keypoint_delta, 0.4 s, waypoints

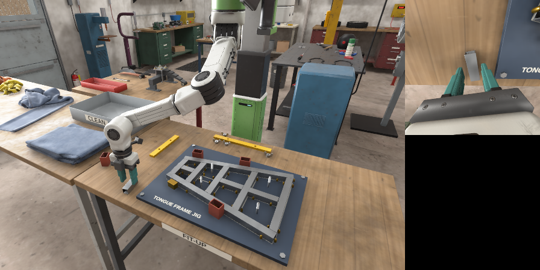R -298 613 716, 0 100 0, 96 0 -29, 41. Base. Camera 658, -1 50 87, 100 1 0

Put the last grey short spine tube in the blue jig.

R500518500500500500500500500 B500500500
